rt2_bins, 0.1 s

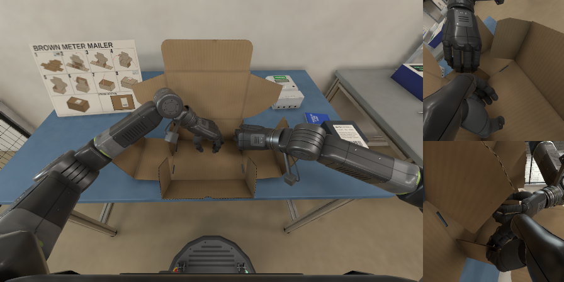R 446 -115 948, 71 2 -70, -3 100 0, 0, tips 14 38 124, 21 51 124, 4 50 125, -13 50 122, -28 49 109. L 423 13 923, 0 0 -100, -1 100 0, 31, tips 15 -24 124, 21 -70 125, 4 -70 125, -13 -71 122, -28 -73 109. Base. Head 0 50. Camera 81 -1 1400, 62 0 -78, 0 -100 0

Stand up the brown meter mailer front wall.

0 128 128 128 128 128 128 255 128 128 128 128 128 128 128 128 128 128 128 128 128 128 128 124 132 144 128 128 128 166 128 128 128 128 127 128 128 128 128 128 128 128 128 128 128 128 128 128 128 128
